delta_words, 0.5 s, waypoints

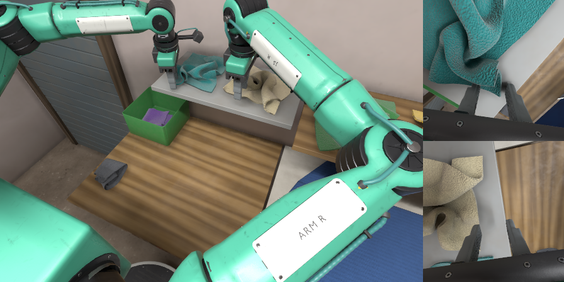R 79 384 524, 5 99 9, -41 11 -91, 39. L -128 430 640, 1 100 10, -2 10 -100, 38. Base. Camera 808, -1 75 66, 100 1 0

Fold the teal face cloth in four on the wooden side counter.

R right 0 tipaway 0 L down 7 away 1 B499500500
